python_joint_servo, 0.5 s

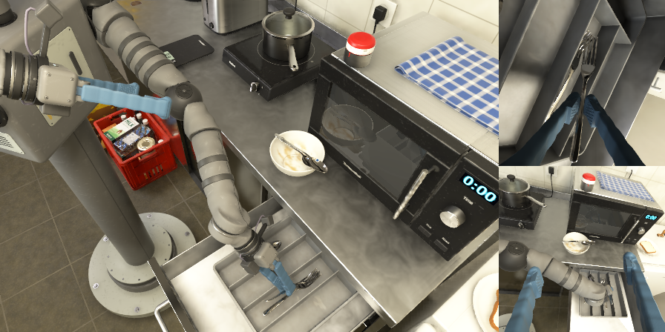R joints 80 49 -30 139 -127 106 -17, 419 -110 1283, 60 59 -54, 80 -49 36, 124. L joints 69 -18 -102 34 -150 51 139, 722 -172 785, 65 -15 -75, 72 -20 66, 7. Camera 726 -475 1660, -20 59 -79, 95 31 -1
right.servo_j([1.401, 0.858, -0.516, 2.421, -2.213, 1.852, -0.304])
right.gripper.move(0.124)
left.servo_j([1.202, -0.306, -1.784, 0.587, -2.612, 0.889, 2.420])
left.gripper.move(0.007)

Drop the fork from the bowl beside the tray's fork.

right.servo_j([1.400, 0.858, -0.515, 2.421, -2.212, 1.851, -0.304])
left.servo_j([1.197, -0.311, -1.784, 0.576, -2.615, 0.883, 2.420])
left.gripper.move(0.020)
